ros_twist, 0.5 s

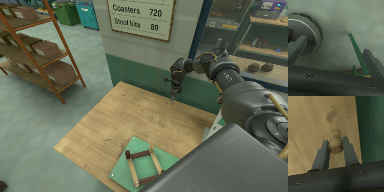R 542 -560 80, 0 -1 -100, 51 -86 1, 25. L 332 450 163, 0 0 -100, 99 13 0, 110. Base. Camera 119 -42 766, 59 -36 -72, -52 -85 0

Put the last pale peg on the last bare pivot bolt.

right_twist: {linear: {x: -0.073, y: 0.118, z: 0.155}, angular: {x: 0.01, y: 0.01, z: 0.82}}
right_gripper: {position: 0.000}
left_twist: {linear: {x: 0.000, y: 0.000, z: 0.000}, angular: {x: 0.00, y: 0.00, z: 0.00}}
left_gripper: {position: 0.110}
cmd_vel: {linear: {x: 0.000, y: 0.000}, angular: {z: 0.000}}
